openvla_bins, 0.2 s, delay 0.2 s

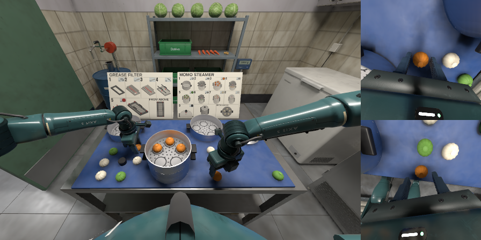R 152 199 472, -1 77 64, 93 -22 28, 56. L -216 137 609, 7 76 65, 4 65 -76, 48. Base. Head 0 40. Camera 526, 0 -77 -64

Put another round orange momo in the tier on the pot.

128 128 128 128 128 128 130 128 128 128 128 128 128 79 128 128 128 128 128
